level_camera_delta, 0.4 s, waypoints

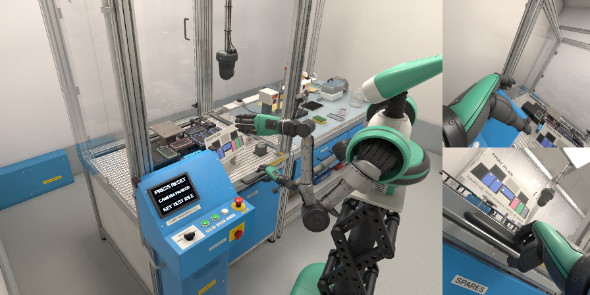R 248 1087 1520, -48 64 60, -42 -77 49, 37, tips 15 21 124, 21 73 126, 4 73 125, -12 74 122, -28 76 109. L 124 516 1082, -37 40 84, 92 25 29, 96, tips 15 12 123, 21 -106 124, 4 -106 125, -13 -107 122, -28 -104 102. Base. Camera 1093, 1 51 86, 100 -1 0

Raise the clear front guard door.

R501499499500500500485t500508500i500489500m500493500r500491500l500491500 L500500500
